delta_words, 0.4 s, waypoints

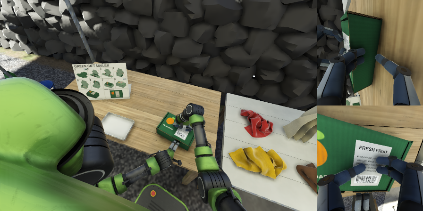R 171 800 420, 21 98 0, 95 -21 -23, 21, tips 0 -18 127, 12 21 131, -12 20 131. L 108 836 314, 47 50 73, -27 87 -42, 24, tips 0 21 145, 12 -20 147, -12 -20 146. Base. Head 32 52. Camera 1681, 0 79 61, 100 0 0

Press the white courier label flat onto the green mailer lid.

R left 19 down 5 near 33 tipnear 2 ccw 1 open 11t500488506i500500500m500500501 L right 0 close 1i500499500m500500501 B500500500 E499500
